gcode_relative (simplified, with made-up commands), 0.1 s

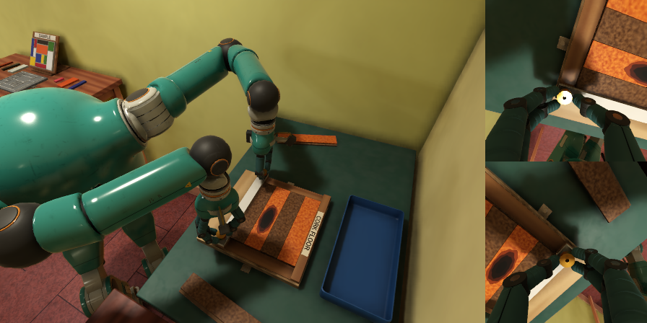R 359 281 43, -1 -2 -100, -21 -98 2, 16, tips 0 -17 146, 12 16 147, -12 15 146. L 235 472 41, -1 0 -100, 73 -68 0, 18, tips 0 18 146, 12 -18 147, -12 -16 147. Base. Camera 700 172 585, -66 34 -68, 49 87 -5

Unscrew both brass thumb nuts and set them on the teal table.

T1 G91 G1 X0.0 Y0.0 Z0.0 A0.0 B0.0 C0.0 S13.0
T2 G91 G1 X0.6 Y-0.2 Z0.4 A0.0 B0.0 C-12.6 S25.2
T2 M100 (thumb) 0.0 1.4 -0.1
T2 M100 (index) 0.0 -2.1 0.1
T2 M100 (middle) 0.0 -1.5 -0.1
